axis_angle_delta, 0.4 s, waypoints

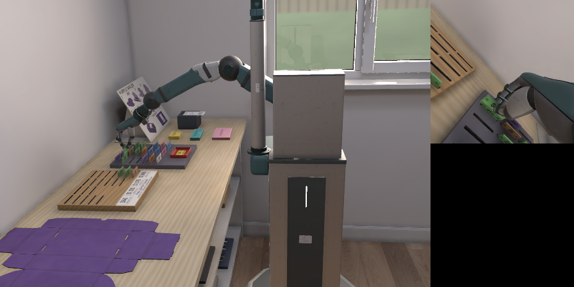R 109 749 94, 8 10 -99, -2 100 9, 0, tips 15 39 124, 24 54 125, 7 53 125. Base. Camera -1697 90 698, 94 14 -31, 14 -99 -4

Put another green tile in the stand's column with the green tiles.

position: 0.0 0.0 0.0; rotation: -0.11 -0.52 -0.85 0.1; gripper: 0.0; thumb: 0.1 0.6 -0.2; index: 0.0 -0.2 -0.1; middle: 0.0 -0.2 -0.1
base: -10.1 0.0 0.0
